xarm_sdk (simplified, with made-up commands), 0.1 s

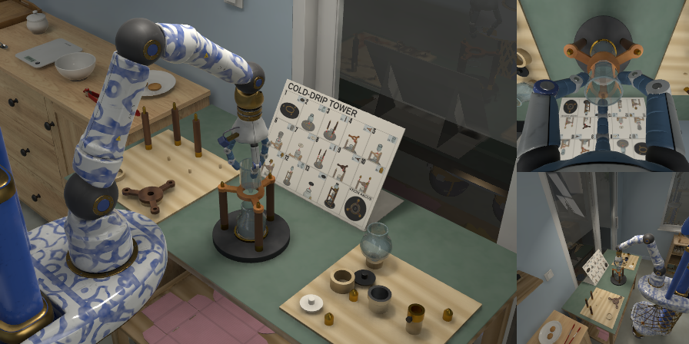R 488 -48 235, -1 0 -100, 50 87 0, 49, tips 0 -31 146, 29 16 146, -29 17 146. Base. Camera -562 -1105 1256, 59 57 -57, 69 -72 -1
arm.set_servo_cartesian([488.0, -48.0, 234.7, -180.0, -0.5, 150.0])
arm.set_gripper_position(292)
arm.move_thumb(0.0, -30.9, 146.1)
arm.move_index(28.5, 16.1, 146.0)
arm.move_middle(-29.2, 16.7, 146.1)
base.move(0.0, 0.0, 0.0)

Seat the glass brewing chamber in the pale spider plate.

arm.set_servo_cartesian([487.6, -48.3, 229.8, -180.0, -0.5, 150.0])
arm.set_gripper_position(205)
arm.move_thumb(0.0, -10.7, 138.2)
arm.move_index(1.8, 2.7, 133.1)
arm.move_middle(-2.3, 1.3, 133.6)
base.move(0.0, 0.1, 0.0)
